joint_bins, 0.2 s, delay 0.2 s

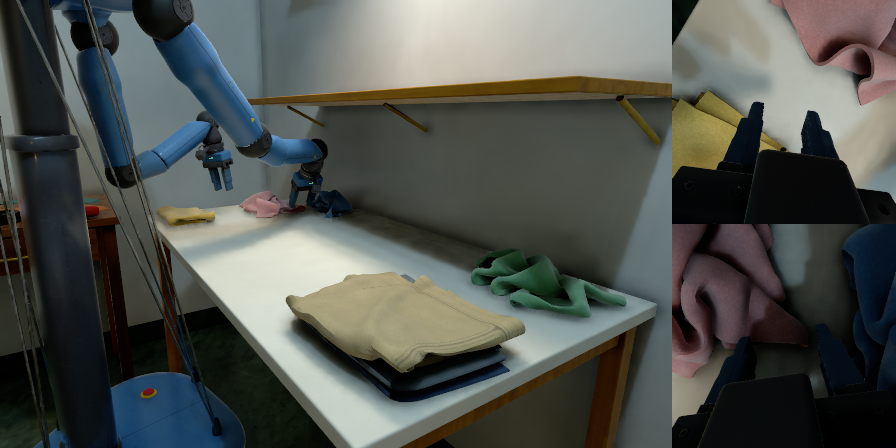R joints -17 38 49 28 -74 -66, 647 58 40, 10 49 -86, 98 -20 -1, 60. L joints 3 -1 123 3 -113 17, 437 224 101, 17 -3 -99, 31 -95 9, 40. Torso joints 662. Base. Camera -328 -1122 350, 68 69 -25, 72 -70 0

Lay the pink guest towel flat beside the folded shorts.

128 129 125 128 129 127 164 128 128 128 128 128 128 107 128 128 128 128
